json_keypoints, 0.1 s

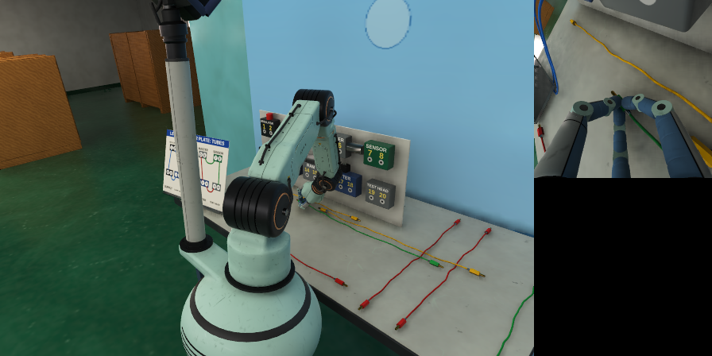R 519 384 29, 15 71 -69, 15 -71 -69, 5, tips 0 -11 146, 8 2 142, -12 1 144. Base. Camera -413 -542 738, 57 71 -41, 76 -65 -7
{"arm": {"points": [500.7, 299.0, 111.3, 516.9, 392.8, 37.1, 520.6, 375.3, 20.0], "thumb": [0.0, -10.6, 146.1], "index": [8.1, 1.9, 142.4], "middle": [-12.2, 0.5, 143.6]}, "base": [0.0, 0.0, 0.000]}

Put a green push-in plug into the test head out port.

{"arm": {"points": [499.6, 299.3, 128.7, 515.8, 392.6, 54.2, 519.4, 375.9, 37.7], "thumb": [0.0, -5.6, 143.8], "index": [-13.2, -5.7, 125.9], "middle": [8.3, -2.7, 131.5]}, "base": [-0.1, 0.1, 0.000]}
